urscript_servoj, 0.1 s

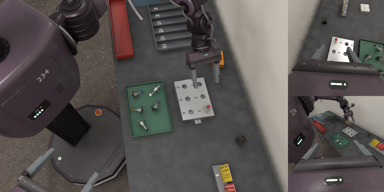R joints 46 73 -16 134 -58 48 -104, 324 -85 347, -13 88 -45, 99 16 2, 110. L joints 96 107 -101 116 -49 16 -114, 446 395 137, 53 -41 -74, -61 -79 0, 70. Torso joints 728. Camera 503 -32 892, -25 31 -92, 81 59 -2
servoj([0.8018, 1.2767, -0.2862, 2.3392, -1.0075, 0.8437, -1.8184]) # right
rq_move(0) # right
servoj([1.6829, 1.8621, -1.7546, 2.0230, -0.8493, 0.2762, -1.9947]) # left
rq_move(93) # left
set_torso([0.728])

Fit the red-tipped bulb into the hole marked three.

servoj([0.8042, 1.2752, -0.2883, 2.3380, -1.0093, 0.8427, -1.8192]) # right
servoj([1.6862, 1.8803, -1.7215, 2.0268, -0.8883, 0.2979, -1.9991]) # left
